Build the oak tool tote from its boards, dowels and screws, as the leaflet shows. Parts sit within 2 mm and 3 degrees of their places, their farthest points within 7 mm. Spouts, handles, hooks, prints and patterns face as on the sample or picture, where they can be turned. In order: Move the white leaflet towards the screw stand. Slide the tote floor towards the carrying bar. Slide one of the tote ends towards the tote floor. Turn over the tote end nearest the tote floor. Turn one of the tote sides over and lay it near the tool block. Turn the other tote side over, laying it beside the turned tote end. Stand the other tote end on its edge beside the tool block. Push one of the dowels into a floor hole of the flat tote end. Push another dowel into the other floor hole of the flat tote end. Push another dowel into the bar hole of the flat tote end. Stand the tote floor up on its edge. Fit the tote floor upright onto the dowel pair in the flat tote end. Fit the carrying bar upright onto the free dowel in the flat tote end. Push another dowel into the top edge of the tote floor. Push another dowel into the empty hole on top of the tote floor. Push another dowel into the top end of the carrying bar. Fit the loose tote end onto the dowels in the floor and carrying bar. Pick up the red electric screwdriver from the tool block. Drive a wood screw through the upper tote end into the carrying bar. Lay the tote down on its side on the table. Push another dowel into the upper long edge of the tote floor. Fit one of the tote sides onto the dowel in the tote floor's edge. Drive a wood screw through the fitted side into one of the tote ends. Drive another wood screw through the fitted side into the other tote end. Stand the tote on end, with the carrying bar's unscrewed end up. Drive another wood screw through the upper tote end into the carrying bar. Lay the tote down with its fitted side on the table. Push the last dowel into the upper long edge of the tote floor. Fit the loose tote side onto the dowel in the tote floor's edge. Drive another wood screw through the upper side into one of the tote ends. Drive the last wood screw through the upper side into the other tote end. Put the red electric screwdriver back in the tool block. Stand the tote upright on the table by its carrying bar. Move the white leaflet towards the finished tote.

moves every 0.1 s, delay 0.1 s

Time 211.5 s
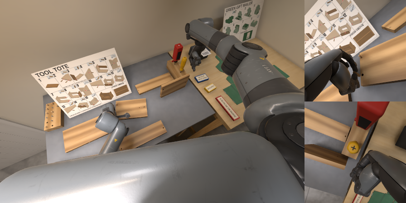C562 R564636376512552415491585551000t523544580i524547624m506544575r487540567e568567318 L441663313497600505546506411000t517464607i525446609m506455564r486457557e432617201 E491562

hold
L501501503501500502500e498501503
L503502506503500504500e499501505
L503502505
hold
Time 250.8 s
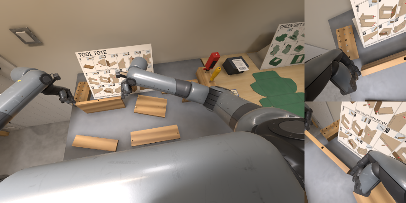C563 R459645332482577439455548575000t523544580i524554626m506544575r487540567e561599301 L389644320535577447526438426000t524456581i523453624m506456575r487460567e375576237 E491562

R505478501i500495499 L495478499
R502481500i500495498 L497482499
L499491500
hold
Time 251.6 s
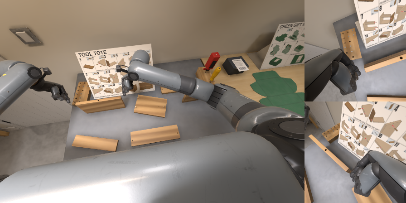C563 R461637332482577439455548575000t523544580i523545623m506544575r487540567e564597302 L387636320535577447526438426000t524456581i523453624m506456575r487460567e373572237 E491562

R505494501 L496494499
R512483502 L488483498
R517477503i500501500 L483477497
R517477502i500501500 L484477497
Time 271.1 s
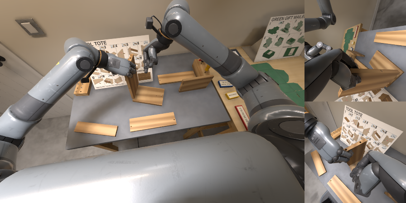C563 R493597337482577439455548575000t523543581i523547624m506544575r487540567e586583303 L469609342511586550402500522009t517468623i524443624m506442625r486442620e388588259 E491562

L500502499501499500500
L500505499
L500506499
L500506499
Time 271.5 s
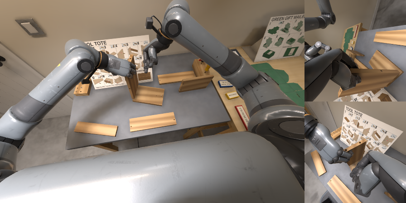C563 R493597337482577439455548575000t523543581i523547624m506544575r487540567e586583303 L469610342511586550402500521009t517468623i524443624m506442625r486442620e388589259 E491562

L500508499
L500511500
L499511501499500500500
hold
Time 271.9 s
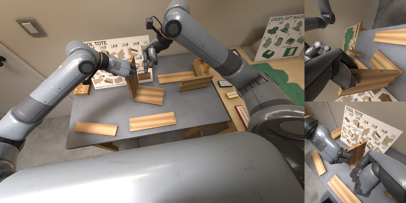C562 R493597337482578440455548575000t523543581i523547624m506544575r487540567e586583304 L470611343511585552402500521009t516469623i524443624m506443624r486442620e388589259 E491562

Lt507459479i498523489m500513494
hold
L499510501
L499506501
L499502501
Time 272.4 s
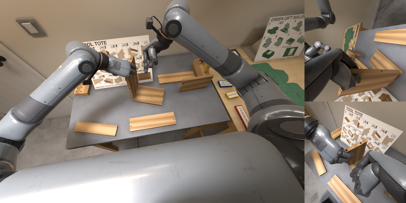C562 R493597337482578440455548575000t523543581i523547624m506544575r487540567e586583304 L470611343511585552402500521009t516468623i524443624m506442625r486442620e388589259 E491562

L499498501
L499495501
L500495500
hold
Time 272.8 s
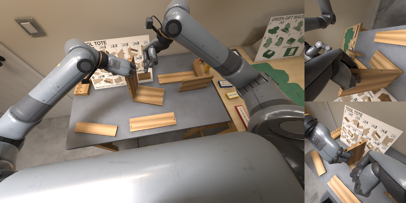C563 R493597337482577439455548575000t523543581i523547624m506544575r487540567e586583303 L469610342511586550402500521010t516468623i524443625m506442625r486442620e388589259 E491562

hold
hold
L500497499502500499500
L500496498
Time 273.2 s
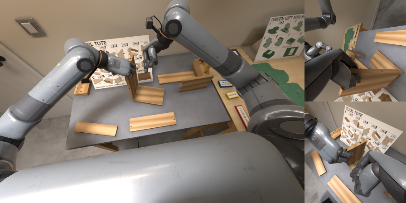C563 R493597337482577439455548575000t523543581i523547624m506544575r487540567e586583303 L469609342511586550402500521010t516468623i524443625m506442625r486442620e388589259 E491562

L500497498502500499500
hold
hold
hold
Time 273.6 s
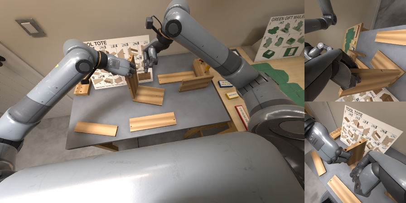C563 R493597337482577439455548575000t523543581i523547624m506544575r487540567e586583303 L470609342512585552402501521010t516468623i524443625m506442625r486442620e387589258 E491562

L500499499
hold
L499500499
L499503500
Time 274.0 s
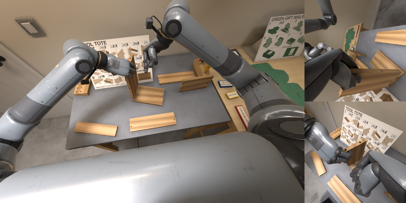C563 R493597337482577439455548575000t523543581i523547624m506544575r487540567e586583303 L469609341512585552402501521010t516468623i524443625m506442625r486442620e387589258 E491562

L499506500
L500506500501501500500t505460480i498524488m500514493
L500505500
L500505499
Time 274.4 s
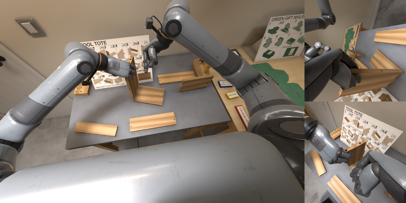C563 R493597337482577439455548575000t523543581i523547624m506544575r487540567e586583303 L469611342512585552402501521009t516468623i524442625m506442625r486442620e387589257 E491562

L500506499500500500500
hold
hold
hold
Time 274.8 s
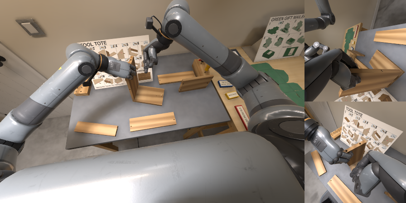C562 R493597337482578440455548575000t523543581i523547624m506544575r487540567e586583304 L469612342513584552402501521009t516468623i524443625m506442625r486442620e387590257 E491562

L499506500
L499510500
L499512499
L499513499
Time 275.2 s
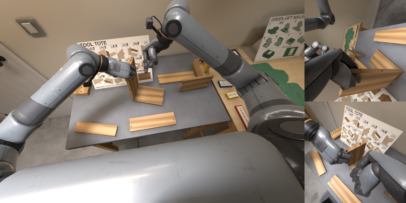C562 R493597337482578440455548575000t523543581i523547624m506544575r487540567e586583304 L469613342513584553402501521009t516468623i524443624m506442625r486442620e387590257 E491562

L499515500
L499516500
L499515500t507460479m500513493
hold
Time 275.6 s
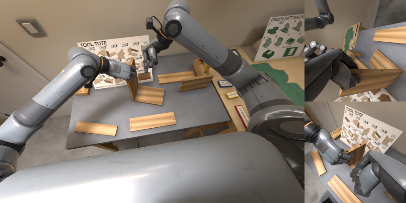C562 R493597337482578440455548575000t523543581i523547624m506544575r487540567e586583304 L469615343513584553402501521009t515468623i524443624m506442625r486442620e388591257 E491562

hold
L498514500
L498515500
L499515500
hold
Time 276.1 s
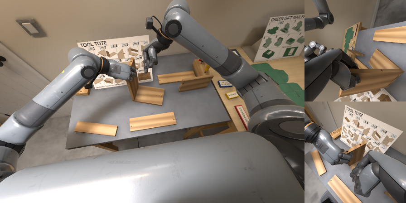C562 R493597337482578440455548575000t523543581i523547624m506544575r487540567e586583304 L469615343513583554402501521009t515468622i524443624m506442625r486442620e387591257 E491562

hold
L498508501
L499503501
L499502501
L499502500
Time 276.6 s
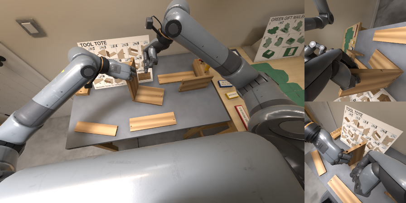C562 R493597337482578440455548575000t523543581i523547624m506544575r487540567e586583304 L469615342513584553402501521009t515468623i524443624m506442625r486442620e388591256 E491562

hold
hold
L500499500501500500500
hold
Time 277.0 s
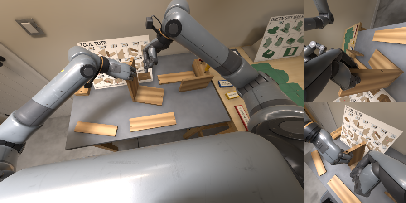C562 R493597337482577439455548575000t523543581i523547624m506544575r487540567e586583303 L469615342513584552402501521009t515468623i524443624m506442625r486442620e388591256 E491562

hold
L500499499500500500500
L500500500t506465483i498520490m500511494r500504499
L500501500499500500500t502484495i499509497m500505498r500502499
L499503499t500501500i500499500m500499500r500499500
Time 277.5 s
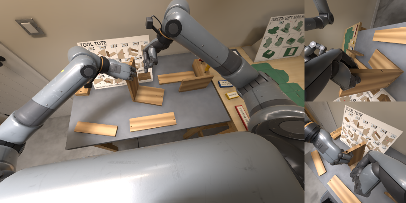C563 R493597337482577439455548575000t523543581i523547624m506544575r487540567e586583303 L469615342512584553402501521010t515468623i524442624m506442625r486442620e388591256 E491562

Lt500501500
Lt500501500i500499500m500498500r500498500
Lt500501500i500498500m500498500r500498500
Lt501503500i500495500m500495500r500496500
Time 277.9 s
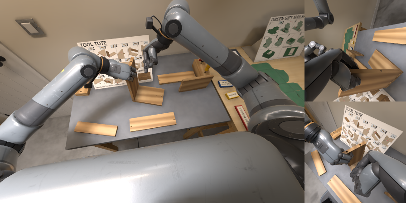C562 R493597337482577439455548575000t523543581i523547624m506544575r487540567e586583303 L469615342512585552402501521014t515471623i525440625m506440625r486440621e388591256 E491562

Lt501509500i501489499m500490499r499490500
Li501489500m500489500r499489500
Lt501505501
Lm500497500
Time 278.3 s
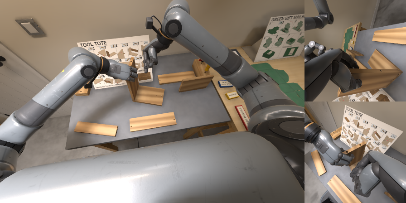C562 R493597337482577439455548575000t523543581i523547624m506544575r487540567e586583303 L469615342512585552402501521031t516478623i526430624m506431625r485431621e388591256 E491562

hold
hold
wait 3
L500501500
hold
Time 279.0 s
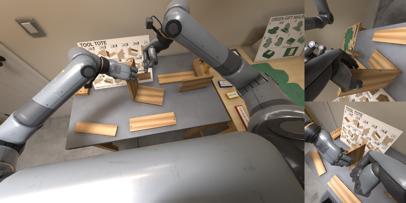C562 R493597337482577439455548575000t523543581i523547624m506544575r487540567e586583303 L469615342512585552402501521036t516480624i526427625m506428625r485428621e388591256 E491562

hold
hold
L498487492
L497475485
L496471483
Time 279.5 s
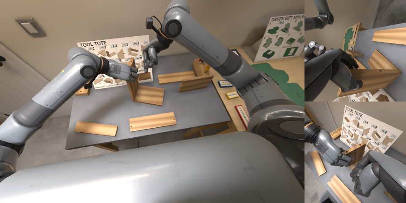C563 R493597337482577439455548575000t523543581i523547624m506544575r487540567e586583303 L469614341512585552402501521036t516480624i526427625m506428625r485428621e387590255 E491562

L496476485
L498486491
hold
hold
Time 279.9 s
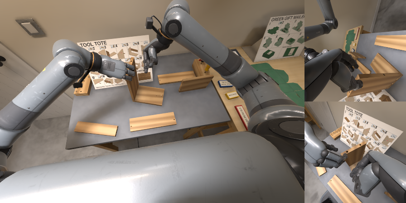C562 R493597337482578439455548575000t523543581i523547624m506544575r487540567e586583304 L467604335512584552402501521036t516480624i526427625m506428625r485428621e383587253 E491562

L501500501
B499500500
B490500500
B475500500
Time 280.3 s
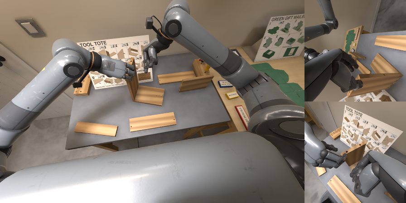C563 R493597337482577439455548575000t523543581i523547624m506544575r487540567e586583303 L467604335512585552402501521036t516480624i526427625m506428625r485428621e384586253 E491562

B461500500
B457500500
B461500500
B474500500
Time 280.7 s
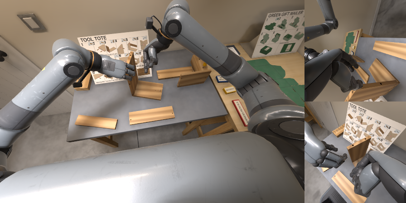C563 R493598337482577439455549575000t523543581i523547624m506544575r487540567e586583303 L467604335512585552402501521036t516480624i526427625m506428625r485428621e384586253 E491562

hold
hold
hold
hold
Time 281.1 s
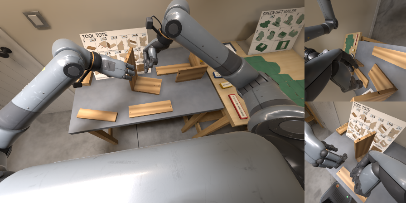C562 R493597338482578440455548576000t523543581i523547624m506544575r487540567e586583304 L467604335512584552402501521036t516480624i526427625m506428625r485428621e383587254 E491562

hold
hold
hold
hold
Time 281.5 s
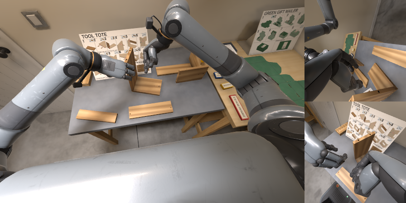C562 R493597338482578440455548575000t523543581i523547624m506544575r487540567e586583304 L467604335512584552402501521036t516480624i526427625m506428625r485428621e383587254 E491562

hold
hold
L494505496499495499500t500503500i500497500m500496500r500496500
L487510492497490498500t500508500i501491500m500491500r499491500
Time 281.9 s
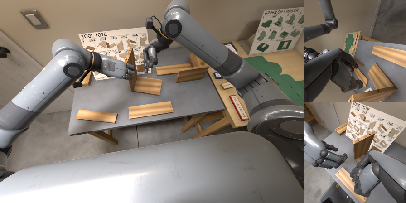C563 R493598337482577439455548575000t523543581i523547624m506544575r487540567e586583302 L467604335512585552402501521036t516480624i526427625m506428625r485428621e384586252 E491562

L480516492496486497500t500514500i501486500m500486500r499486500
L476520493495483496500t501517500i502484500m500484500r499484500
L475522493494482496500t501516500i501485500m500484500r499485500
L476521493494482497500r499490500
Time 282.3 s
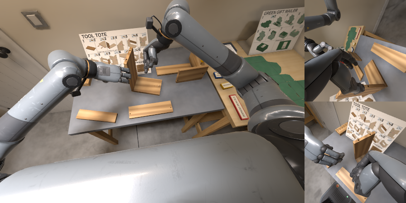C562 R493597337482578440455548575000t523543581i523547624m506544575r487540567e586583304 L460610333506587549400506502063t517493624i527413625m506413625r484413621e381588243 E491562

L477520492494482497500
L477520492495483496500
L476521492495483496500
L475522492494482497500
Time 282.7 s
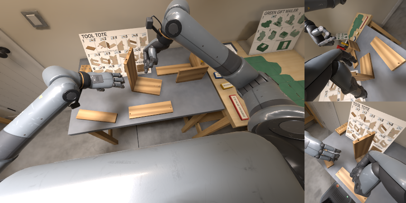C562 R493597337482577439455548575000t523543581i523547624m506544575r487540567e586583303 L449619329500591541404511475083t517503624i528404625m506403625r483403621e381589230 E491562

L475521492494482497500e508508475
L476521493495482497500
L476521493495482496500
L476520492494483496500
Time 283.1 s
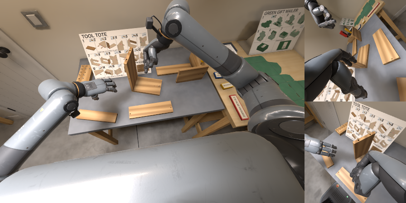C563 R493597337482577439455548575000t523543581i523547624m506544575r487540567e586583303 L439629326495594533415513449083t517503624i528404625m506403625r483403621e384592219 E491562

L477520492494483497500
L476521493494482497500
L476521493494482497500
L476521492494482497500
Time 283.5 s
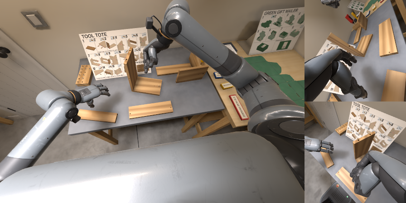C562 R493597337482577439455548575000t523543581i523547624m506544575r487540567e586583303 L428637323494597523432512428083t517503624i528404625m506403625r483403621e388595211 E491562

L476521492495482496500
L475521492495482496500
L476521493494483497500
L476521493494483497500
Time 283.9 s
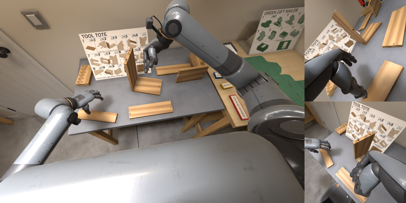C562 R493597337482577439455548575000t523543581i523547624m506544575r487540567e586583303 L417646319495599513454509411083t517503624i528404625m506403625r483403621e394598205 E491562

L476520493495483497500e516511494
L477519493495483497500
L481516494495486497500
L486512495497490498500
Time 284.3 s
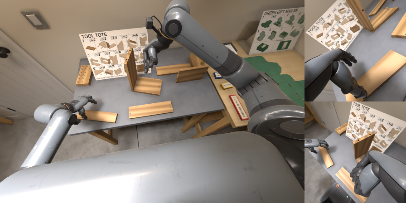C563 R493597337482577439455548575000t523543581i523547624m506544575r487540567e586583303 L407655316498600503479503402083t517503624i528404625m506403625r483403621e400603203 E491562

L492506498499495499500
L498502499499498500500
hold
hold
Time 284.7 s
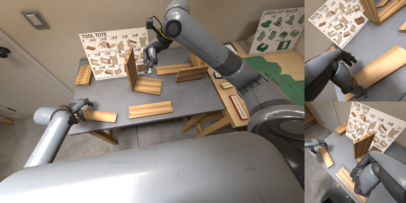C562 R493597337482577439455548575000t523543581i523547624m506544575r487540567e586583303 L403659315500600500488500401083t517503624i528404625m506403625r483403621e401604202 E491562

L499510498501501500500
L498521497
L499522497501501500500
L499517499
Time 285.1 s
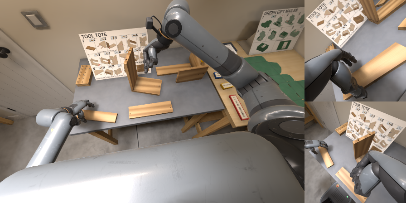C562 R493597337482577439455548575000t523543581i523547624m506544575r487540567e586583303 L403663314500600500488500401083t517503624i528404625m506403625r483403621e402604202 E491562

L500515499
L501513500
L501508500
hold
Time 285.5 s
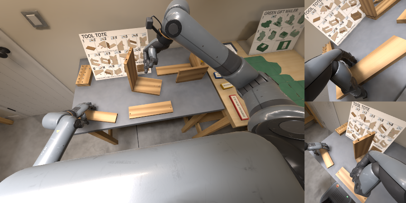C562 R493597337482577439455548575000t523543581i523547624m506544575r487540567e586583303 L403670314500600501487501401083t517503624i528404625m506403625r483403621e404606203 E491562

hold
hold
Lt500496500i500504500m500505500r501506500
Lt500491500i499510500m500511500r501512500
Lt500490500i499511500m500512500r501512500
